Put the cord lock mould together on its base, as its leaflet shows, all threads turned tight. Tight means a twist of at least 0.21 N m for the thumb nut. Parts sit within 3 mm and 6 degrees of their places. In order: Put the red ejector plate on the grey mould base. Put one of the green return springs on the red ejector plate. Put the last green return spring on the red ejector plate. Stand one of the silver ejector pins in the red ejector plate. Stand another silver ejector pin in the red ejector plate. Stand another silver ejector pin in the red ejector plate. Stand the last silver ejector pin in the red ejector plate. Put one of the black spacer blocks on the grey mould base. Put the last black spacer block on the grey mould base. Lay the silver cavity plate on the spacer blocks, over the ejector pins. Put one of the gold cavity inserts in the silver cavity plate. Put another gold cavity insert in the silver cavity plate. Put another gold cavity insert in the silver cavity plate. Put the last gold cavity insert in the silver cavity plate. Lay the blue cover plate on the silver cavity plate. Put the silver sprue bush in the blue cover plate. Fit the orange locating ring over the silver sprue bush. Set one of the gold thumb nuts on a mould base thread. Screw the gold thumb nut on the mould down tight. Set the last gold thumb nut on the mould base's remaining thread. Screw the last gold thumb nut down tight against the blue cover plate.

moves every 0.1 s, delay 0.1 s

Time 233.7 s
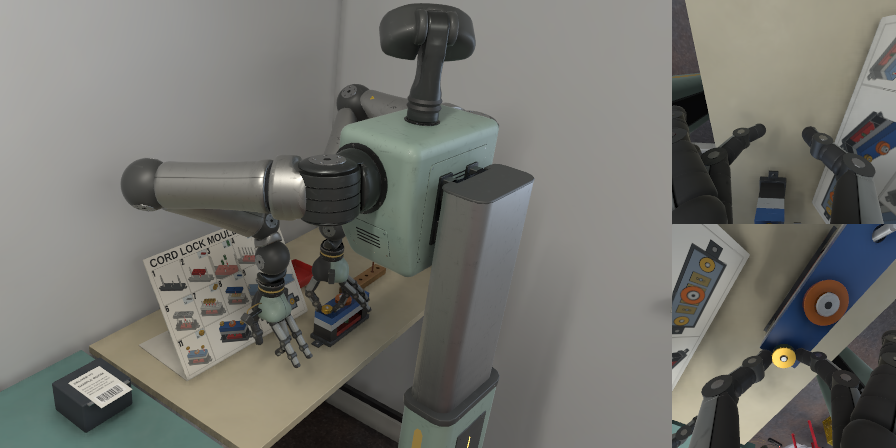C526 R511726597499600501600501500024t500478645i523602629m500520647r477602629e523610654 L477729558499600500420499560042t500530645i523398629m500471647r477400631e422620528

R502499500500556501500i500494505m500482493r500494505
R501499500500557500500t500513496i500494505m500481493r500494505
R501499500500556500500i500494505r500494505e506510504
R501499500500556500500i500493505r500493505
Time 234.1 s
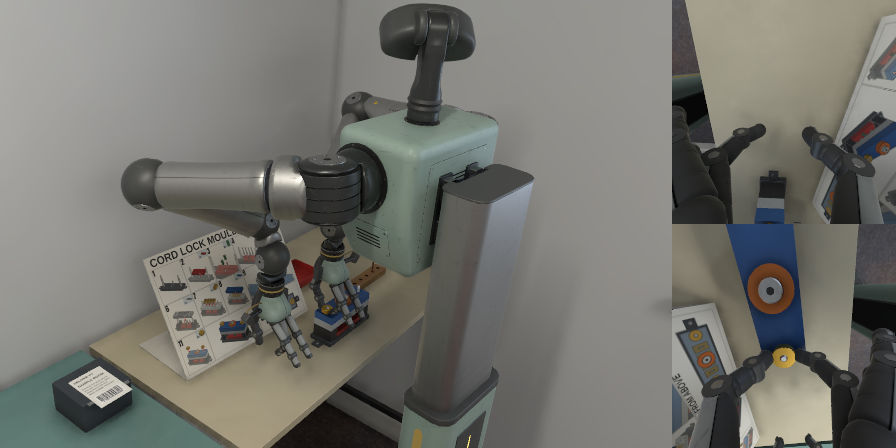C526 R511727597499600500559501419022t500479644i523596635m500519646r477595636e527616658 L478729558500600500420499560042t500530645i523398629m500471647r477400631e422620528

R501499500500556500500
R501499500500557500500e507511504
R501499500500557500500i500496502r500497502
R501500499500557500500i500495503r500496502
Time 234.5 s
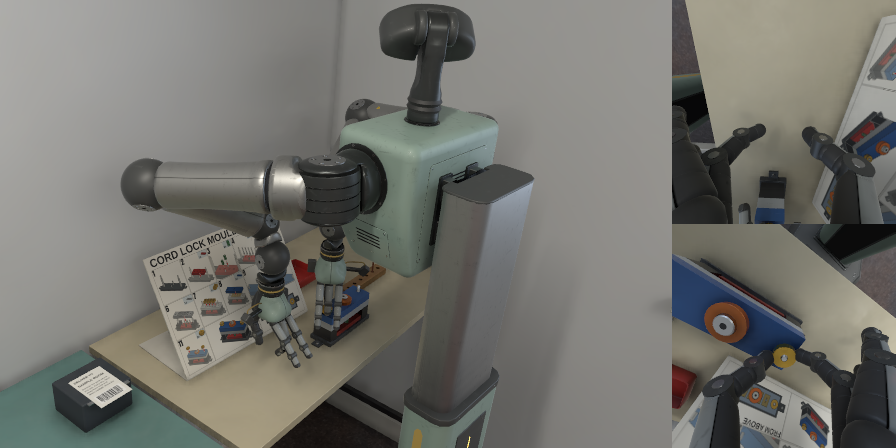C526 R511726597499600500478500402022t500480645i523589640m500519646r477589640e530621659 L478729558499600500420499560042t500530645i523398629m500471647r477400631e422620528

R501499499500557500500e506510503
R501499500500557500500i500495503
R501500500500556500500t500509497i500498501m500485495r500499501
R502499500500556500500t500503499i500501500m500495499r500501500e506509502
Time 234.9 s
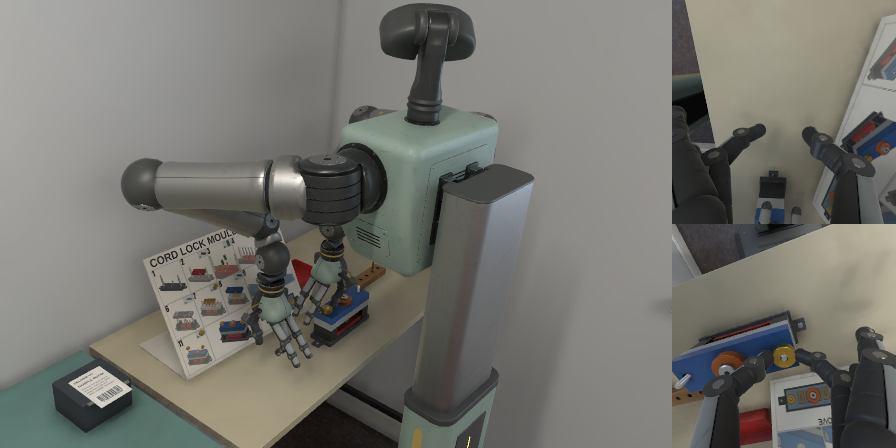C526 R511727597499600500412499453022t500480645i523584643m500519646r477585642e533626660 L478729558499600500420499560042t500530645i523398629m500471647r477400631e422620528

R502499500500549500500t500499500i500503498m500501500
R501500500500509500500i500502499
R501500500500467500500t500499500i500503498
R501499499500447500500t500499500i500502499m500500499e493487498
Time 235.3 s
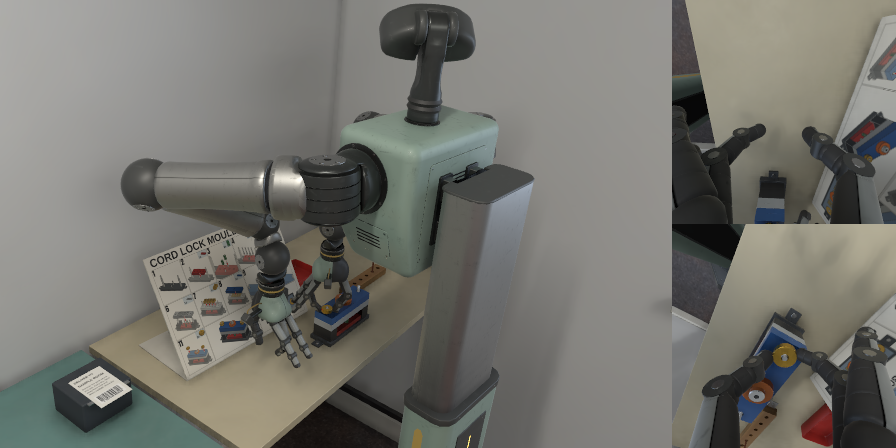C526 R511727597499600500401499488025t500478645i523584643m500521647r477586642e534627661 L478729558499600500420499560042t500530645i523398629m500471647r477400631e422620528

R501499499500443500500t500497500i500504498m500502500
R501499499500443500500t500495500m500504500
R501500500500443500500t500496500i500503498m500503500
R501499500500443500500i500504497r500505497e493487497
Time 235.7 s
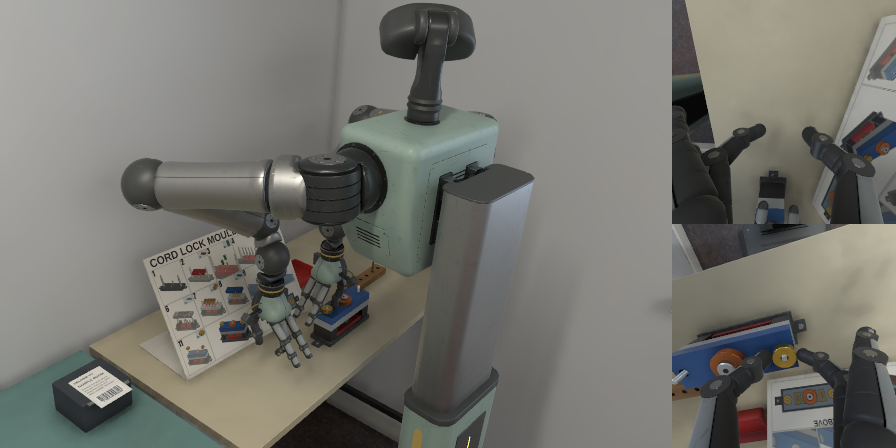C526 R511727597500600500435500424029t500476645i523586642m500523647r477586642e531623660 L477729558499600500420499560042t500530645i523398629m500471647r477400631e422620528

R501499500500444500500i500512491r500507495
R501499499500444500500i500511492r500513490
R501500500500444500500e494488497
R501500500500444501500r500509493
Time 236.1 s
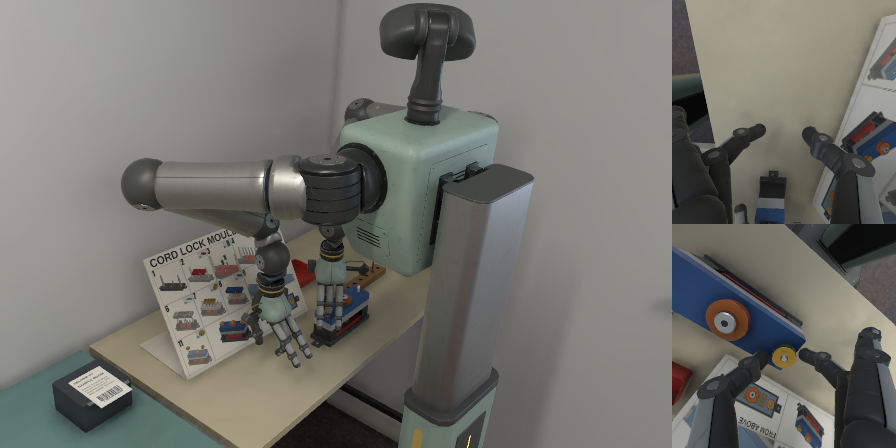C526 R512727597500600500526500404034t500474645i523592638m500525646r477594636e527617658 L478729558499600500420499560042t500530645i523398629m500471647r477400631e422620528

R501499500500444501500t500502500i500510492m500499500r500506495
R501499500500443500500t500505500m500495500e493486494
R501499500500444500500
R501499499500444500500t500505500m500495500
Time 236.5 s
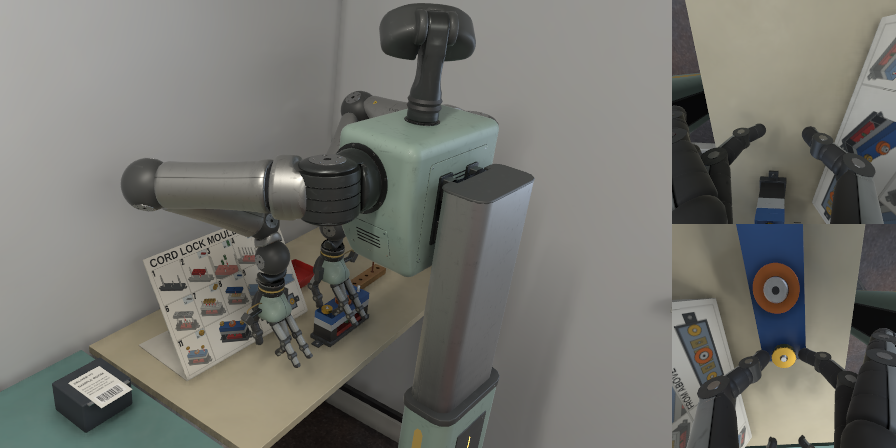C526 R511727597499600500590501456029t500476645i523600632m500523646r477601631e524612655 L478729558499600500420499560042t500530645i523398629m500471647r477400631e422620528

R501499499500447500500t500505500m500495500
R501500500500467500500t500503499m500496499
R501500500500488500500t500507497i500498501m500489496r500499500e498496499
Rt500512495i500495504m500482492r500496503
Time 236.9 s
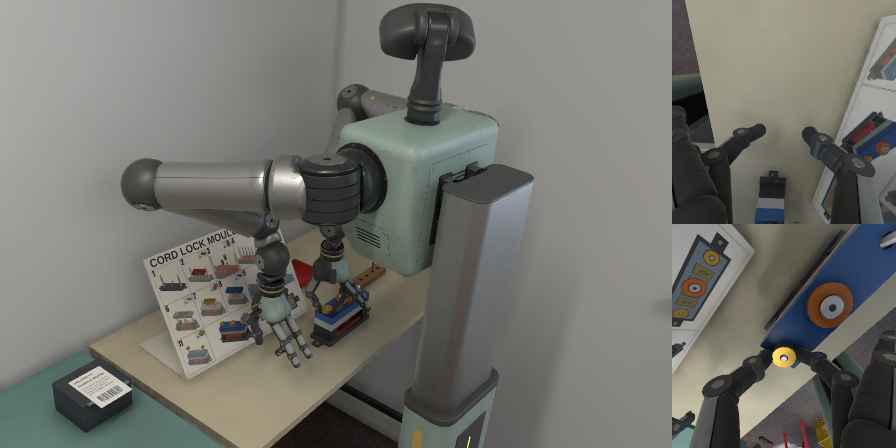C526 R511727597499600500599501515024t500478645i523602630m500520647r477601631e523609654 L477729558499600500420499560042t500530645i523398629m500471647r477400631e422620528

Ri500492506m500482492r500493505
Rt500515494i500494504m500479491r500495504
Rt500522490i500497502m500468484r500498502
R501499500500502500500t500524489m500465482r500499500
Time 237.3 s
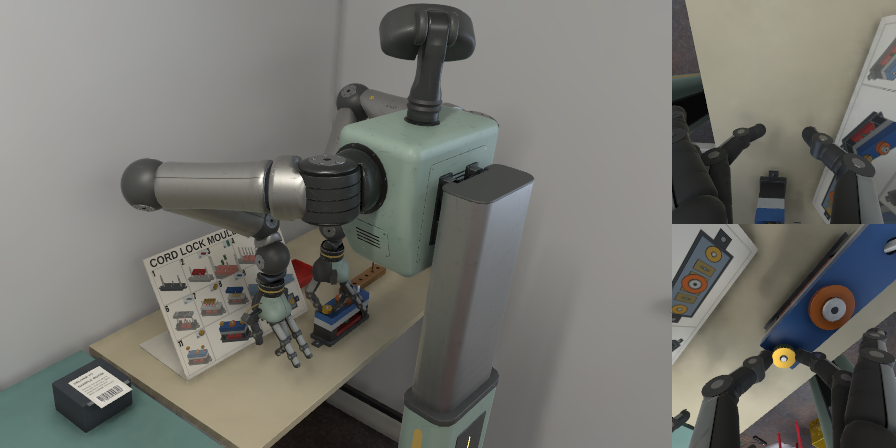C526 R511727597499600500599501516022t500479644i523591639m500519646r477591639e522609654 L478729558500600500420499560042t500530645i523398629m500471647r477400631e422620528

R502499500500513500500t500525489i500501499m500464481r500499501
R502499500500524500500r500497502
R501499500500529500500i500502499r500495503
R501499500500530501500m500465481r500497502
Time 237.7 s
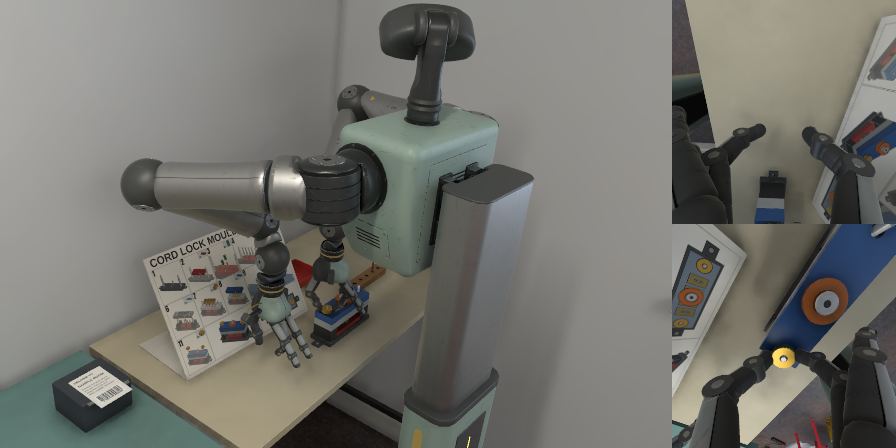C526 R511727597499600500600501492021t500480644i523585642m500518646r477589640e524611655 L477729558500600500420499560042t500530645i523398629m500471647r477400631e422620528

R501499500500530501500e503503503
R502499500500530500500r500498501
R501499500500530500500r500499500
R501499500500530500500
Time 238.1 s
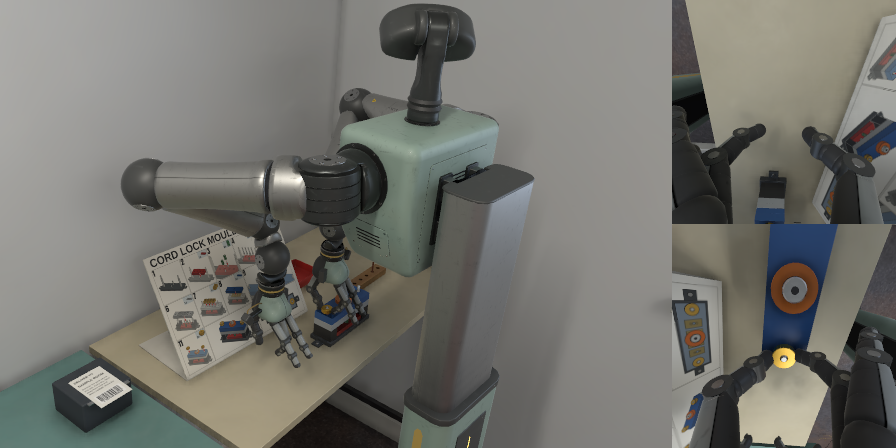C526 R511727597499600500586501449021t500480644i523589640m500518646r477586642e525613656 L478729558500600500420499560042t500530645i523398629m500471647r477400631e422620528

R501498500500530500500r500498501
R501499500500530500500r500496502
R501499500500530500500
R501498500500530500500
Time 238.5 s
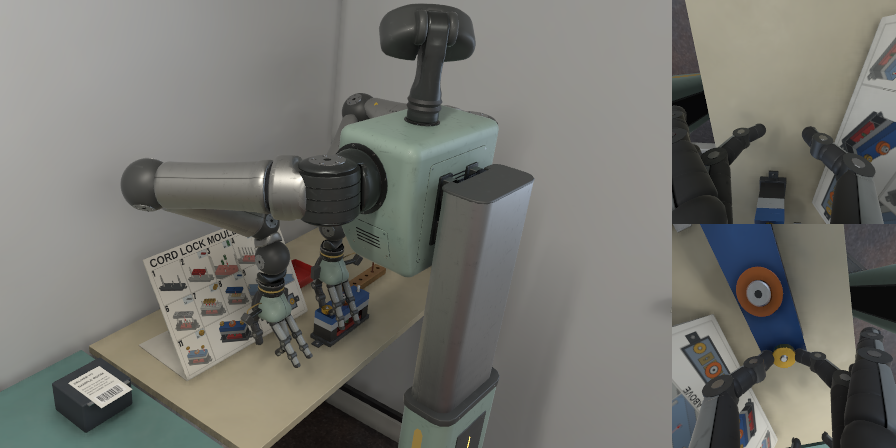C526 R511727597499600500559500419021t500480644i523589640m500518646r477584643e527616657 L478729558500600500420499560042t500530645i523398629m500471647r477400631e422620528

R501499500501530500500r500497501e502504502
R502499500501530501500
R502498500500530501500
R501499500500530500500r500498501
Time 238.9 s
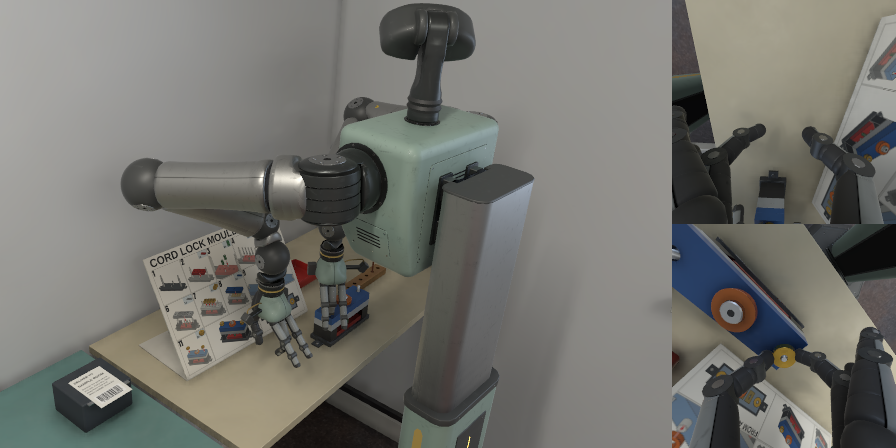C526 R511727597499600500517501402021t500480644i523589640m500518646r477580644e528619658 L477729558499600500420499560042t500530645i523398629m500471647r477400631e422620528

R501499500500530500500e502503501
R501498500500530500500
R501499500500530500500
R501499500500529500500
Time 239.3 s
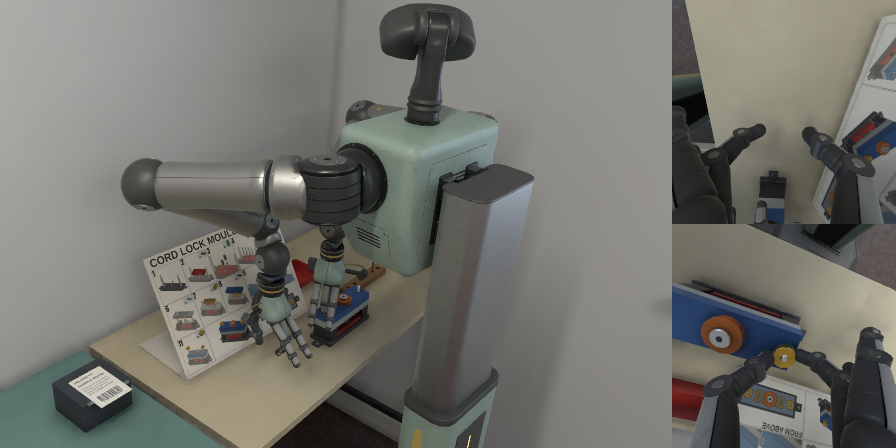C526 R511727597499600500467500406021t500480644i523589640m500518646r477578645e530622659 L478729558500600500420499560042t500530645i523398629m500471647r477400631e422620528

R501498500500522500500
R502499500500515500500
R501499500500499500500
hold
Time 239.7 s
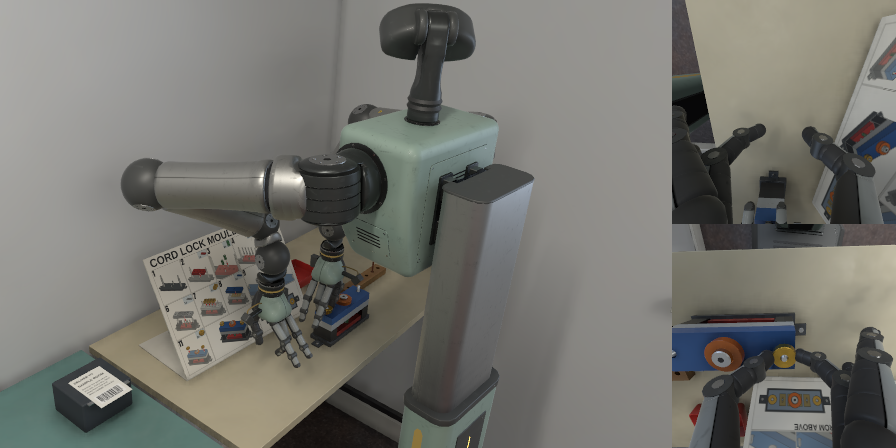C526 R511727597499600500443499418021t500480644i523589640m500519646r477578645e531623660 L478729558500600500420499560042t500530645i523398629m500471647r477400631e422620528

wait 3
Rt500521491m500468484
R501498500t500509497m500486495
Rt500499500m500500501
Rm500501500
Rt500499500
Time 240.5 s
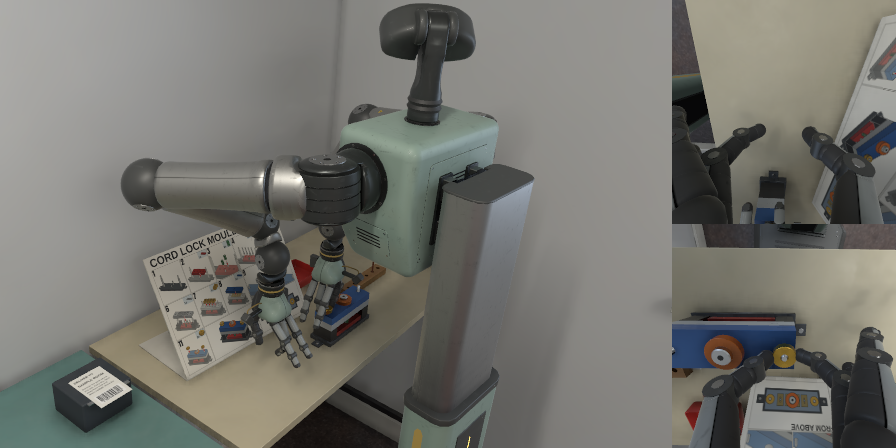C526 R511727597500600500448499415024t500479645i523589640m500520647r477578645e531623660 L478729558499600500420499560042t500530645i523398629m500471647r477400631e422620528

Rm500500499
Rt500498499m500501499
R501498499t500495500i500503498m500504500r500506497
R501492499t500494500i500506496m500505500r500514492
R501484500t500497500m500502500r500514492
R502475502500501500500t500496500i500505496m500503500r500513491
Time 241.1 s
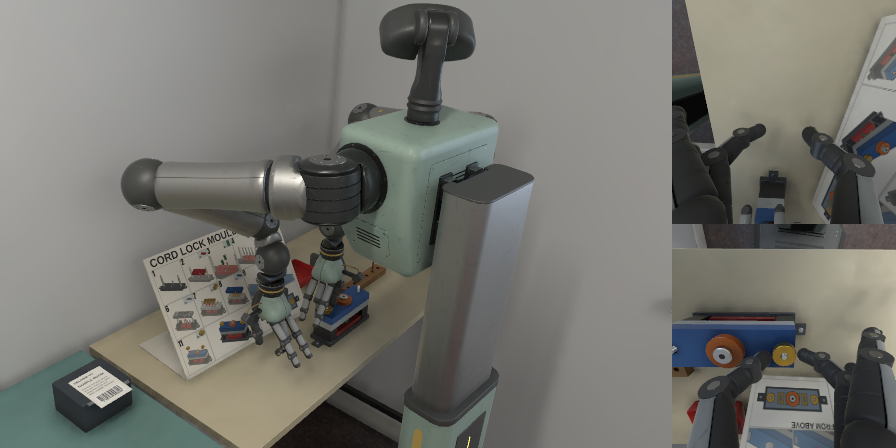C526 R511724597499600500447499415033t500474644i523592638m500525646r477586641e531621660 L478729558499600500420499560042t500530645i523398629m500471647r477400631e422620528

R505469505501502500500i500504497r500512492e502474506
R510476514502507499500i500504497r500509493e504468506
R516488524503512497500r500507495e512475511
R521499534503516497500i500504496e525488519
